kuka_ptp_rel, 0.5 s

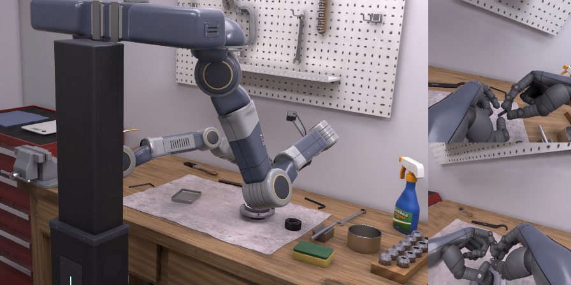R joints 53 28 -52 84 67 -72 -2, 506 -144 170, -19 65 -73, 97 25 -2, 2, tips 14 36 125, 23 53 126, 7 54 126, -10 42 59, -22 41 54. L joints 92 -21 -111 85 3 -33 41, 503 -130 149, 19 -79 -59, -97 -24 0, 8, tips 17 -31 106, 18 -64 107, 7 -44 74, -10 -40 66, -21 -39 59. Torso joints 789. Base. Camera -932 -956 677, 78 57 -26, 60 -80 4

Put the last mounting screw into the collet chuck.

R: PTP_REL {A1 0.09, A2 0.36, A3 0.20, A4 -0.01, A5 0.26, A6 -0.36, A7 0.05}
R: GRIP(0.0)
L: PTP_REL {A1 -1.35, A2 2.24, A3 1.09, A4 4.19, A5 1.54, A6 -2.95, A7 0.48}
L: GRIP(8.4)
